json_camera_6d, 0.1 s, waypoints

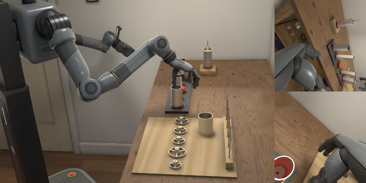R 210 -31 1652, 7 91 40, 99 -2 -14, 72, tips 17 2 124, 28 91 125, 6 91 125, -13 41 64. L -33 -229 2189, 27 35 -90, -76 -50 -42, 96, tips 17 13 122, 29 -106 123, 6 -107 125, -18 -107 121. Base. Camera 821, -8 -91 -41
{"right": {"position": [0.210, -0.031, 1.652], "rotation": [0.122, -0.403, 0.907, 0.990, -0.019, -0.141], "gripper": 0.072, "thumb": [0.017, 0.002, 0.124], "index": [0.028, 0.091, 0.125], "middle": [0.006, 0.091, 0.125], "ring": [-0.013, 0.041, 0.064]}, "left": {"position": [-0.033, -0.229, 2.189], "rotation": [0.594, -0.794, -0.128, -0.757, -0.498, -0.423], "gripper": 0.096, "thumb": [0.017, 0.013, 0.122], "index": [0.029, -0.106, 0.123], "middle": [0.006, -0.107, 0.125], "ring": [-0.018, -0.107, 0.121]}, "base": [0.000, 0.000, 0.000]}

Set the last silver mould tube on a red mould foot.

{"right": {"position": [0.217, -0.022, 1.637], "rotation": [0.205, -0.402, 0.892, 0.976, 0.015, -0.218], "gripper": 0.072, "thumb": [0.017, 0.002, 0.124], "index": [0.027, 0.091, 0.125], "middle": [0.006, 0.091, 0.125], "ring": [-0.013, 0.041, 0.066]}, "left": {"position": [-0.033, -0.229, 2.189], "rotation": [0.595, -0.793, -0.131, -0.756, -0.496, -0.427], "gripper": 0.096, "thumb": [0.017, 0.013, 0.122], "index": [0.029, -0.106, 0.123], "middle": [0.006, -0.107, 0.125], "ring": [-0.018, -0.107, 0.121]}, "base": [0.000, 0.000, 0.000]}
